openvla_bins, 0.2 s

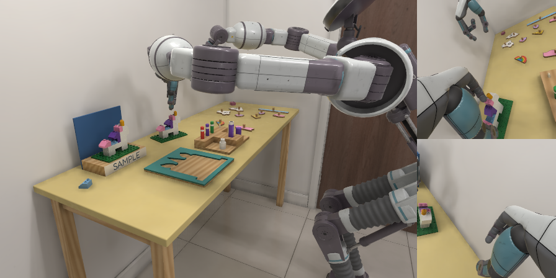R -61 -335 1526, 1 94 34, -100 -2 8, 26, tips 22 26 153, 22 90 155, 9 54 93. L -163 -162 1261, 0 93 36, -1 36 -93, 38, tips 21 -17 153, 21 -97 155, 9 -53 92. Base. Camera 461, -1 -94 -34

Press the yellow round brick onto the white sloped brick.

128 128 128 128 128 128 55 128 128 128 128 128 128 128 128 128 129 132 98 125 128 127 82 128 127 128 128 128 128 128 128 128 128 128 128
